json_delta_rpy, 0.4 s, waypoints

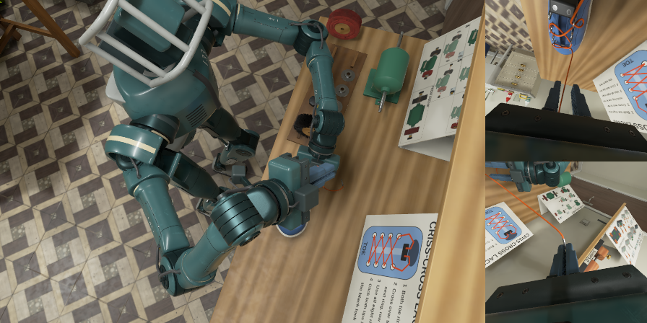R 485 -198 598, 50 68 -53, -25 70 67, 3. L 461 -135 203, -2 -70 -72, 100 1 -4, 21. Base. Camera 471 -415 1252, -19 28 -94, 94 32 -10

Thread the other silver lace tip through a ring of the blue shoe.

{"right": {"position": {"x": 0.0, "y": 0.0, "z": -0.1}, "grip": 0.00}, "left": {"position": {"x": 0.0, "y": 0.1, "z": 0.1}}, "base": {"forward": 0.1, "left": 0.0, "turn_left": 0.0}}
